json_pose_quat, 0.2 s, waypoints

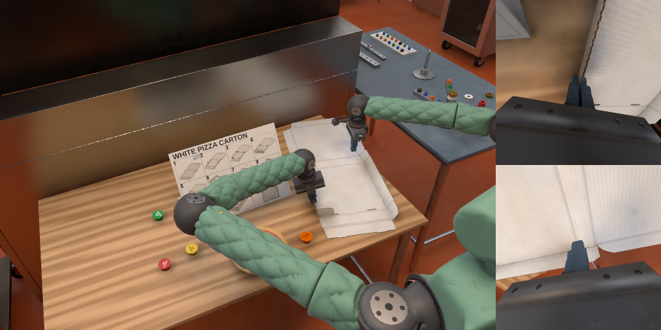R 926 -74 903, 0 0 -100, 99 -11 0, 0. L 744 163 843, -2 -22 -98, -10 -97 22, 2. Base. Camera -331 587 2023, 75 -12 -65, -22 -97 -6
{"right": {"position": [0.926, -0.074, 0.903], "rotation": [0.001, -0.745, -0.667, 0.001], "gripper": 0.000}, "left": {"position": [0.744, 0.163, 0.843], "rotation": [0.110, 0.993, -0.051, -0.005], "gripper": 0.002}, "base": [0.000, 0.000, 0.000]}

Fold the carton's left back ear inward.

{"right": {"position": [0.937, -0.127, 0.901], "rotation": [0.000, -0.745, -0.667, 0.002]}, "left": {"position": [0.744, 0.166, 0.838], "rotation": [0.153, 0.987, -0.050, -0.008], "gripper": 0.000}}
